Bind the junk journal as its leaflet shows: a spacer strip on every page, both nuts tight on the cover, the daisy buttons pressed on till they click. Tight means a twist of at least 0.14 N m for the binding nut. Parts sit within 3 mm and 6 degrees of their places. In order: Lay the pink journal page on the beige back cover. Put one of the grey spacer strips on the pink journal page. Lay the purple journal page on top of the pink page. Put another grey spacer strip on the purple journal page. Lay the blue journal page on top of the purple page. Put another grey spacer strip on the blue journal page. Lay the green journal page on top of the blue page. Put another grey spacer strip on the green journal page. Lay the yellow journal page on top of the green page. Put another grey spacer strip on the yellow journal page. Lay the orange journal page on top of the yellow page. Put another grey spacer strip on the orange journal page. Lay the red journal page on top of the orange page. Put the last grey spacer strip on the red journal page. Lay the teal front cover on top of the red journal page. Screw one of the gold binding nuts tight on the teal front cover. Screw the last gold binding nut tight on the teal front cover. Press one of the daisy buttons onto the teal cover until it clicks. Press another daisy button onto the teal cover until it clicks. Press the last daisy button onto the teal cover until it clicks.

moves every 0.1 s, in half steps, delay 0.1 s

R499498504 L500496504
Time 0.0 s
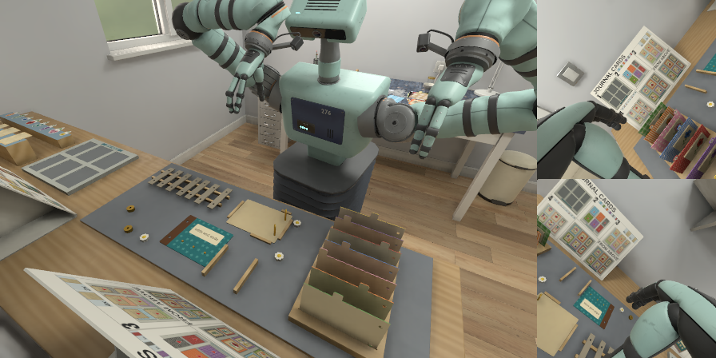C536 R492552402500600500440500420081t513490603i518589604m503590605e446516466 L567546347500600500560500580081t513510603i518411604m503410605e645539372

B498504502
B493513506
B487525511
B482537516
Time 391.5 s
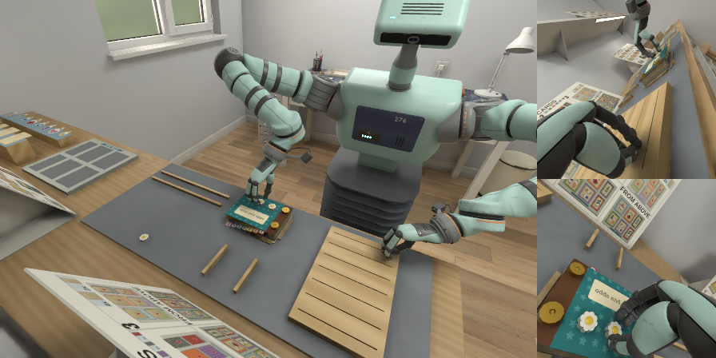C536 R499613388500600500422500438016t513525605i520553606m506553606e474542458 L573620347459591495591541508000t512463600i520460603m503464603e671546350

Rt500505500
R500500500t500503499i499497499m499498499
R500502500t501511497i499494498m499494498
R500504500t500501500i500499500m499500500
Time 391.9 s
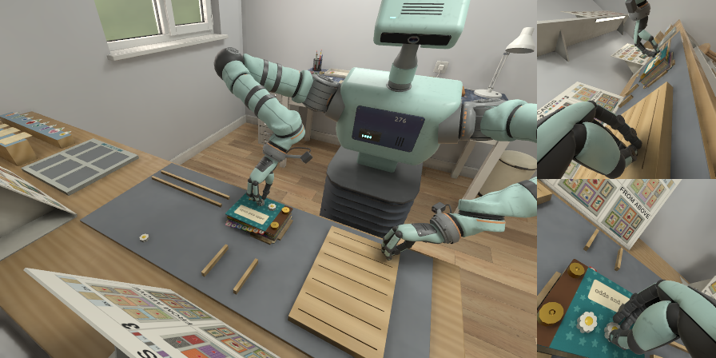C536 R499613388500600500422500438006t513530604i520548605m506548605e474542458 L573620347459591495591541508000t512463600i520460603m503464603e671546350

R500504500m500500501
R502504501
R502506501i500503501m501502501
R500508500501500498500t499497501
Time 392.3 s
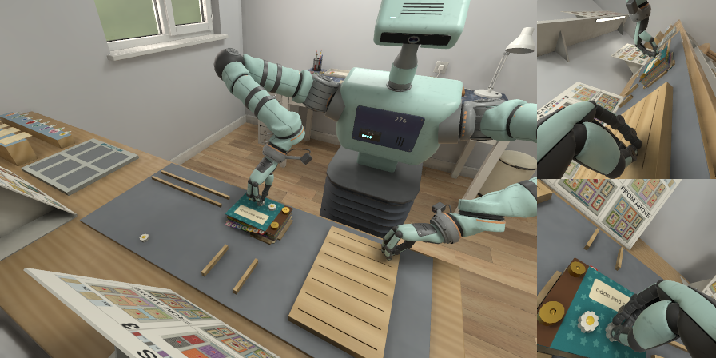C536 R499613388499600499422499438000t513534604i520545605m505546605e474543457 L573620347459591495591541508000t512463600i520460603m503464603e671546350

R500512500t499496502i500504501
Ri501504501m500503501
R499504502t500495501
R499494502t500494501i501504501m500503501
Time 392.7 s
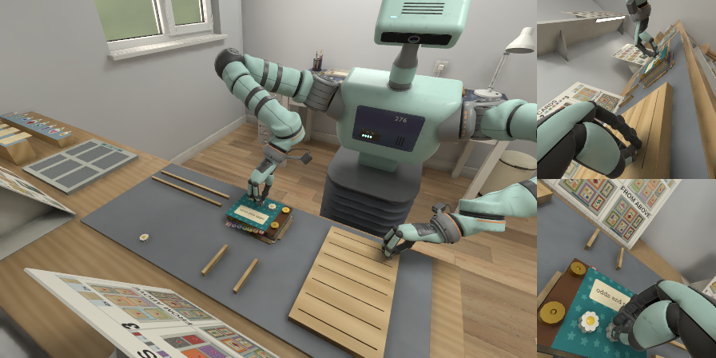C536 R499613388500600499422500438000t513534604i519546605m505546605e474543457 L573620347459591495591541508000t512463600i520460603m503463604e671547350

Rt500493501
R502494501t500498500i500501500m500501500
Rt500501500i500499500m500499500
Rt500502500i500498500
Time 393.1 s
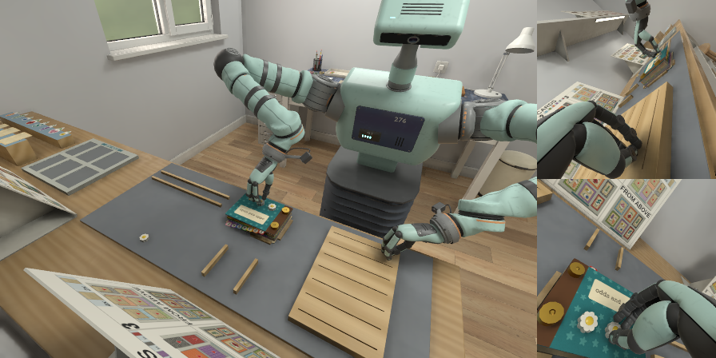C536 R499613388500600500422500438009t513528605i520550606m505549606e474543458 L573620347459591495591541508000t512463600i520460603m503464603e671546350

Rt500498500i500502500m500502500
R497498501t500492500i500508500m500508500
R497498501499500502500t500491500i500509500m500510500
hold
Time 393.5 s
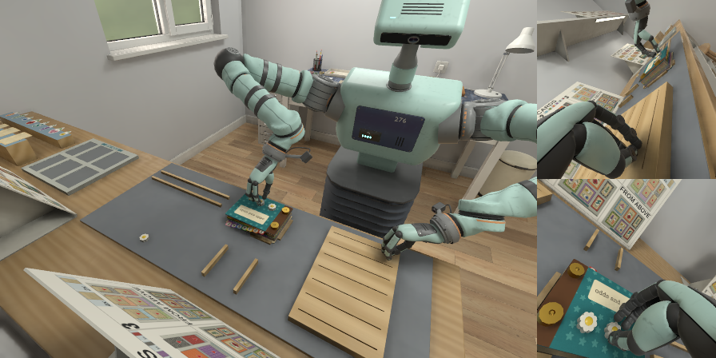C536 R499613388500600500422500438015t513526605i520553606m505553605e474542458 L573620347459591495591541508000t512463600i520460603m503464603e671546350

hold
Rm500501500
R500500500
R500506500
R500510500
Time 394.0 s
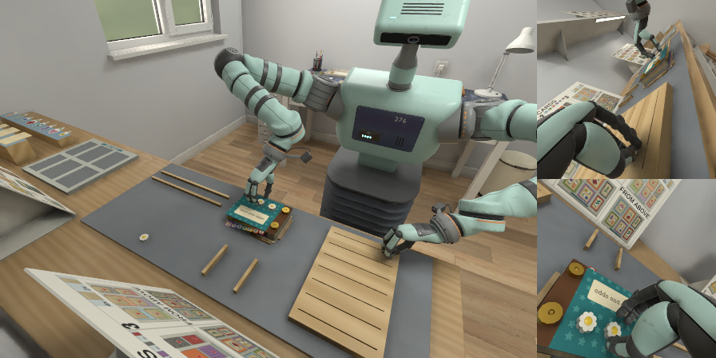C536 R499613388499600499422499438025t513521605i520558606m505558606e474543458 L573620347459591495591541508000t512463600i520460603m503464603e671546350

R500510500
R502510501
hold
hold
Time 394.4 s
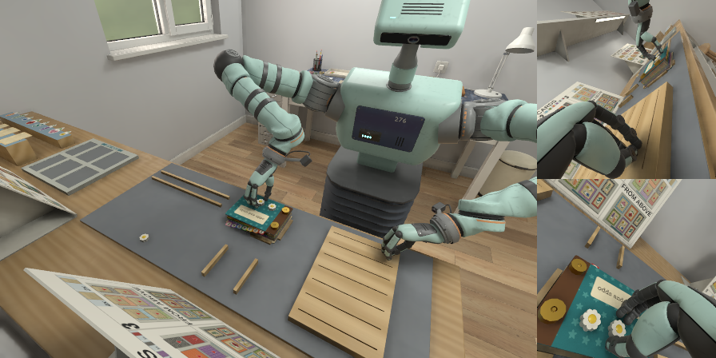C536 R499615388499600500422499438025t513521605i520558606m505558606e474544457 L573620347459591495591541508000t512463600i520460603m503464603e671546350

hold
R501500498t500506500i500494500m500494500
R501500498501500498500e501496496
Rm500494500e501496498
Rt501508498i499496499m500497499
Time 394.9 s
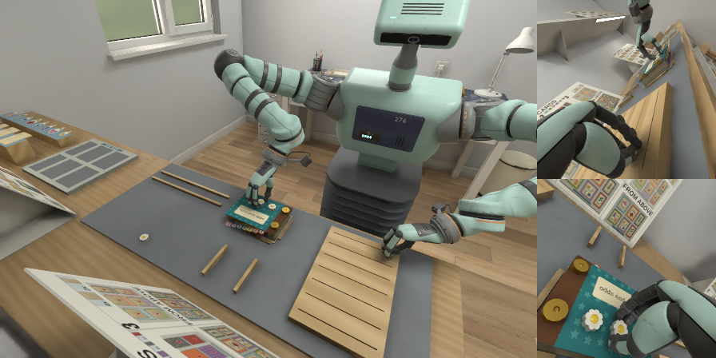C536 R499616387500600500422500438017t512524605i520553606m505554606e474543457 L573620347459591495591541508000t512463600i520460603m503464603e671546350

R499498502t501513496i499495498m500495497
R499496502
R500494500t501506498i500498499m500497498
hold
Rt501508498i499497499m499495499
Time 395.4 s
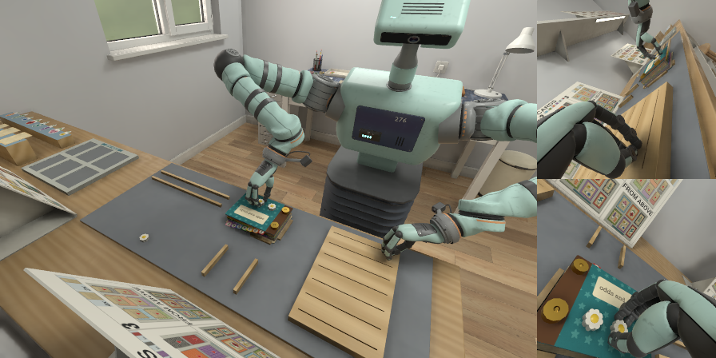C536 R499615387500600500422500438014t513526604i520551605m506554605e474543457 L573620347459591495591541508000t512464600i520460603m503464603e671546350

Rt501510497m499495498
Rt501509498
Rt500503499i500499499m500499499
Rt500499500i501500500m501501500
Rt500498500i500501500m501502500
Rt500498500i500502500m501502500
Rt500498500i500503500m500503500
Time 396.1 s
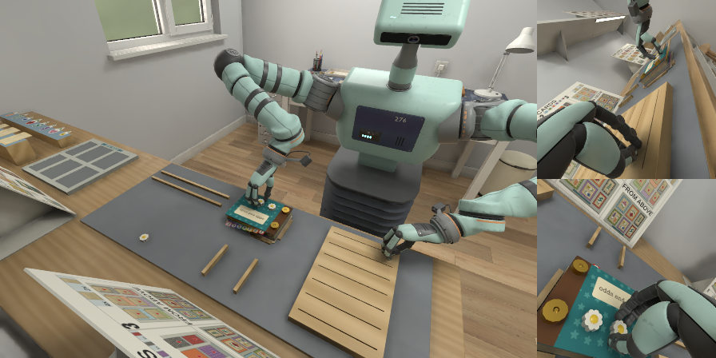C536 R499615387500600500422500438017t512524605i520552605m506555605e474543457 L573620347459591495591541508000t512464600i520460603m503464603e671546350

Rm500501500
Ri500503500
Ri500503500
R499490502t500499500
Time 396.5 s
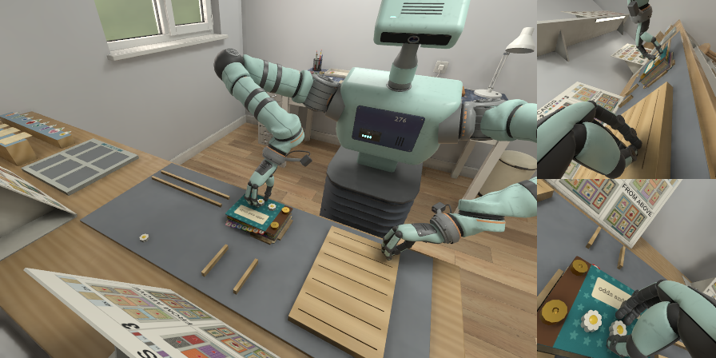C536 R499615387500600500422500438021t512522605i520555605m506557605e474543457 L573620347459591495591541508000t512464600i520460603m503464603e671546350

R499482504
R499484502499500502500
hold
hold
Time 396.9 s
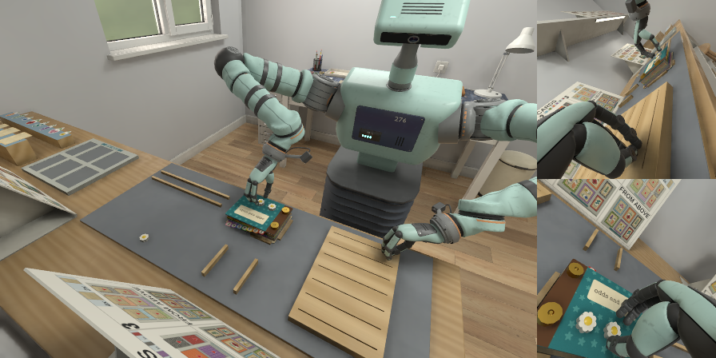C536 R499613388500600499422499438023t512522604i520557605m506557605e474542458 L573620347459591495591541508000t512464600i520460603m503464603e671546350

Lm497495504
Rt500503500i500498500m500497500
Rt500505500i500496500m500495500
R502500501501500498500t500505500 Lt497503500
Rt500505500i500496500m500495500
Rt500505500i500496500m500495500
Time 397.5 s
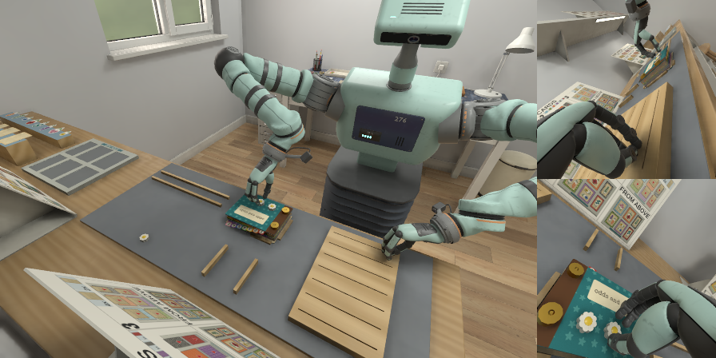C536 R499613388500600500422500438016t512525605i520554605m506553605e474542458 L573620347459591495591541508000t512464600i520460603m503464604e671546350

Rt500504500i500496500
R499500502t500503500i500496500
R499502502t501506498i499498499m499497499
R500502500t500501500i500499500m500499500
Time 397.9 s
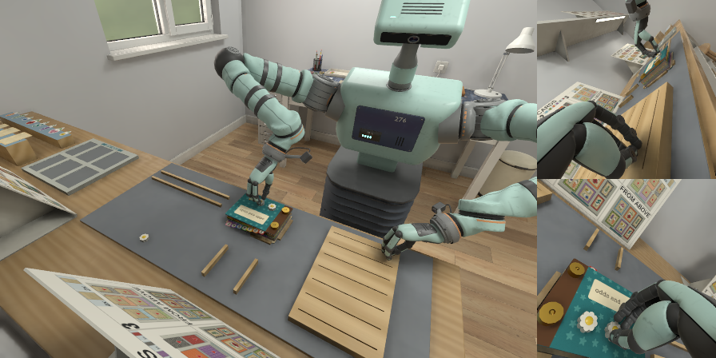C536 R499613388500600500422500438006t513530605i520550605m506548605e474542458 L573620347459591495591541508000t512464599i520460603m503464604e671546350

R500504500t500505499i499498500m500498499
R500504500t501509497i499496499m500496498
R500506500t501511496i499494498m499495498 Lm498495503
R500510500t501508497i499495498m499497499
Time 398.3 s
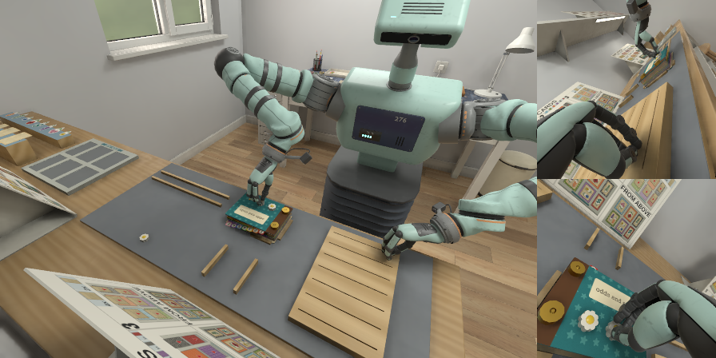C536 R499613388500600500422500438001t513534604i520549605m506546604e474542458 L573619347459591495591541508000t512464599i520460603m503464604e671546350

R499514502t500501499i500498499m500499500
R499516502t501500500
R499506502
R499494502
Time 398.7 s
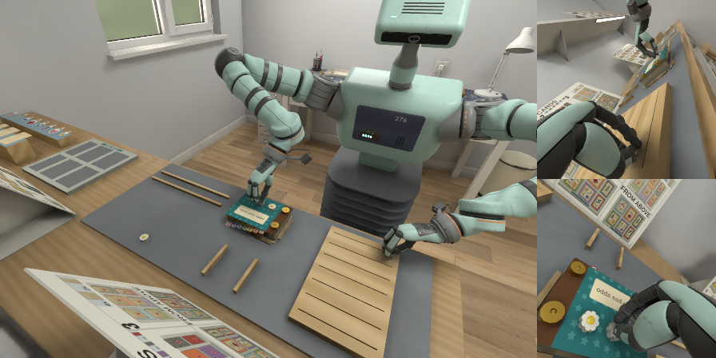C536 R499614388500600499422499438000t513537602i520547605m505545603e474543457 L573620347459591495591541508000t512464599i520460603m503463604e671547350

R499492502t500501500
Lt497502501
Rt499495501i500501501m500503501
Rt499494502
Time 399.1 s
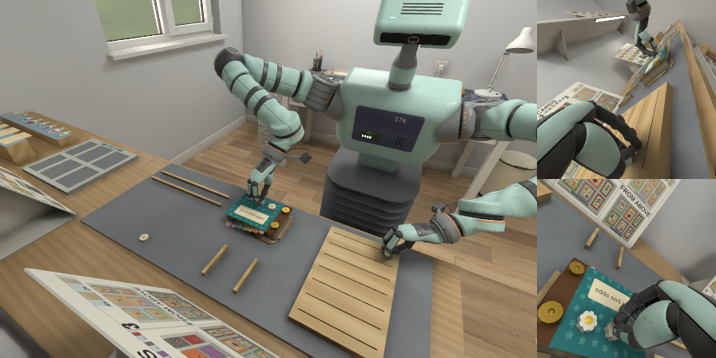C536 R499613388500600500422500438000t513537603i520546604m505545604e474542458 L573620347459591495591541508000t512464599i520460603m503464603e671546350

Rt499492502i500504501m500506501
R501496498t500488501i500509500m500510501
R501494498t500489500i500510500m500510500
Rm500507500
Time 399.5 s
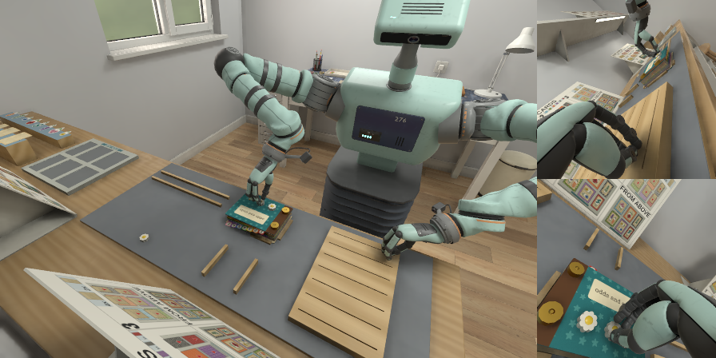C536 R499613388500600500422500438009t512529605i520550605m505551605e474542458 L573620347459591495591541508000t512464599i520460603m503464603e671546350

hold
hold
R502500501
R502506501
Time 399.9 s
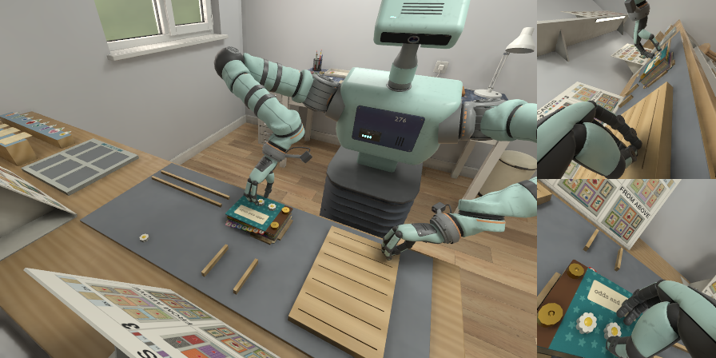C536 R499612388500600500422500438024t512521604i520558605m505558605e474542458 L573620347459591495591541508000t512464599i520460603m503464603e671546350

R500510500
R500510500499498502500
R500508500
R500506500500500500500
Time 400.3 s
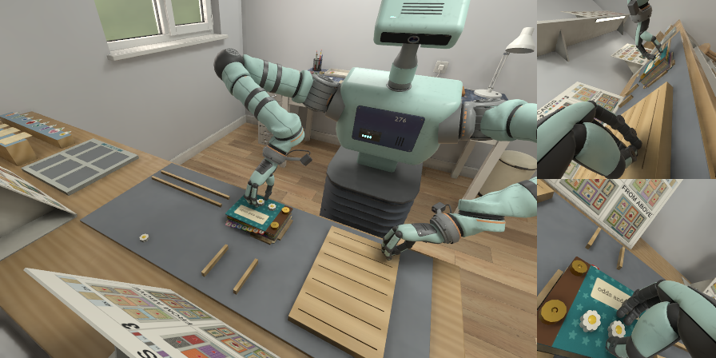C536 R499615387500600500422499437025t512521604i520558605m505558605e474543457 L573620347459591495591541508000t512464599i520460603m503464603e671546350

hold
hold
hold
Rt500505500i500496500m500496500
hold
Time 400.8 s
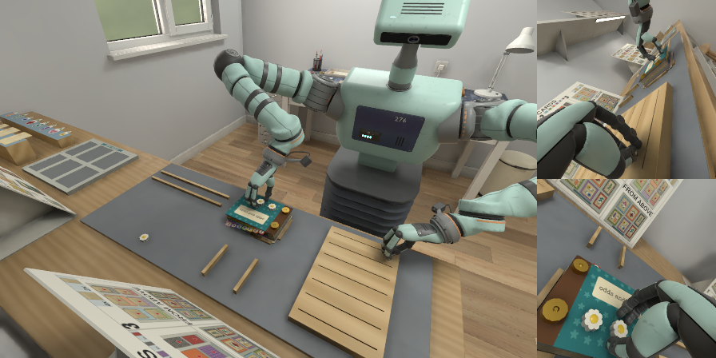C536 R499615387500600500422500437024t512521604i520558605m505558605e474543457 L573620347459591495591541508000t512464599i520460603m503464603e671546350

R501500503i500496500m500496500
Rt501500500i500500501m500501500
R500496500t501512497i499495499m500494498
R500494500t502523491i498489496m499489495
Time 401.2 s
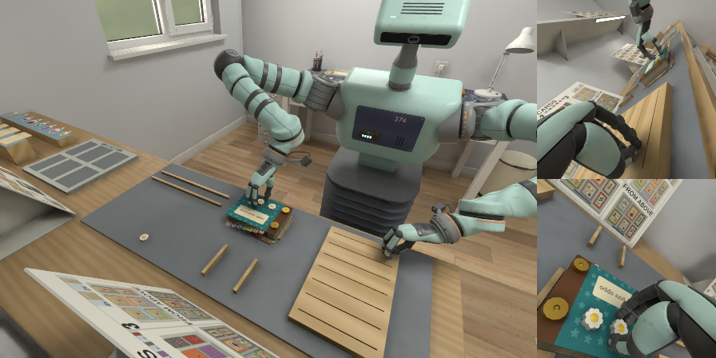C536 R499616388500600500422500437018t513524604i520554606m505555605e474543457 L573620347459591495591541508000t512464599i520460603m503464603e671546350

R500494500t503526489i498487495m499487494
Rt503524490i499490496
Ri499489496m500487495
Rt502522491i499490497
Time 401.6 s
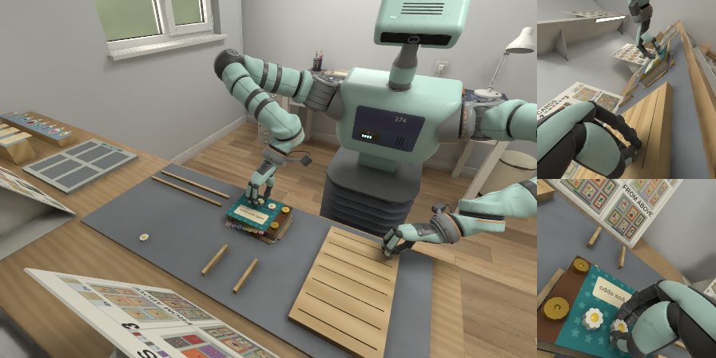C536 R499615388500600500422500437012t513528604i520551605m505554604e474543457 L573620347459591495591541508000t512464599i520460603m503464603e671546350

Rt502521492i498491497m500488496
hold
Rt501519493i498493497m499490496
Rt501513496i499495498m500493497
R500500500t500504499i500498500m500498499
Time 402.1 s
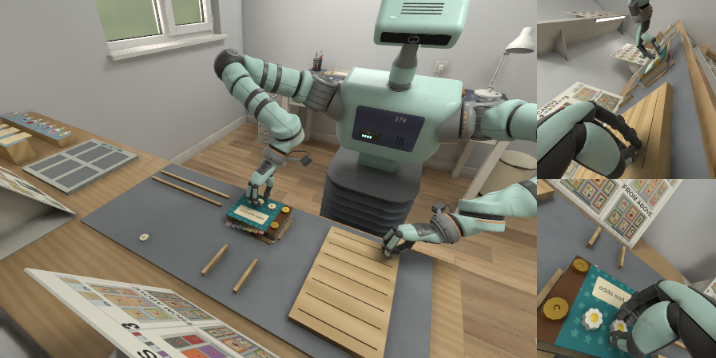C536 R499615387500600500422500437013t513527604i520551605m505554605e474543457 L573620347459591495591541508000t512464599i520460603m503464603e671546350

R500502500t500499500i501500500m501500500
Rt500499500i500501500m500501500
R499494502502502501500t500499500i500502500m500502500
R496476500t500499500i500503500m500503500
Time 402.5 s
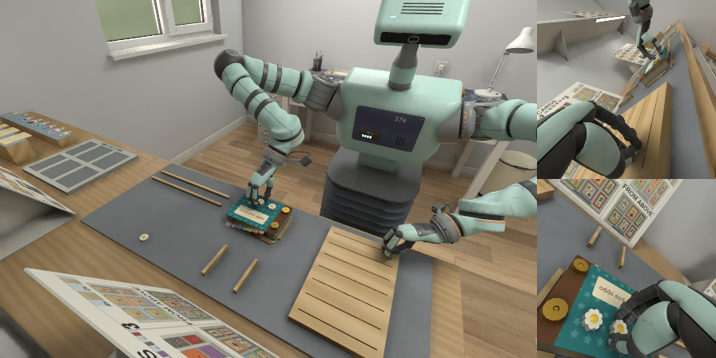C536 R499615388500600500422500438017t513524604i520552605m505555605e474543457 L573620347459591495591541508000t512464599i520460603m503464603e671546350

R485460494501502498500t500494500i500507500m500506500
R453470482500504500500m500505500
R421488472500508500500i500505500
R407498469500508500500
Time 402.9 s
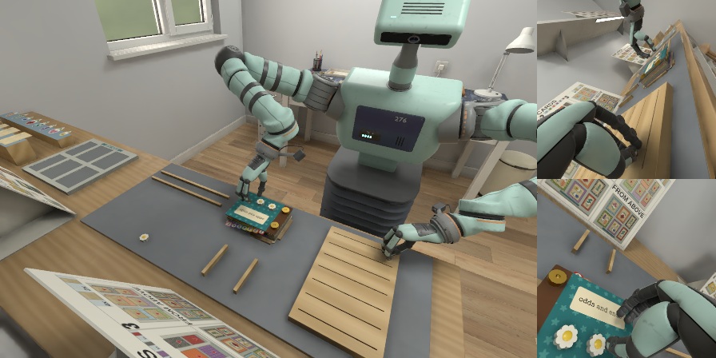C536 R492610385500600501420500440027t513520604i520559605m505560605e474541460 L573620347459591495591541508000t512464599i520460603m503464604e671546350

R405498468500508500500
R407498469499508502500 Lt496502501
R408498467499508502500
R406498466497510501500e501504479
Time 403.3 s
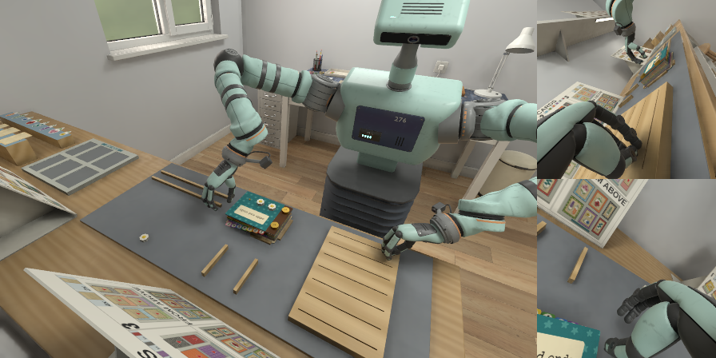C536 R471610378501600501417501445029t513518604i520560605m505561605e473544461 L573620347459591495591541508000t512464600i520460603m503464603e671546350

R405498468497510501500e502506471
R408498467499508502500e502512467
R408500467499508502500e500520460
R406498466499510502500
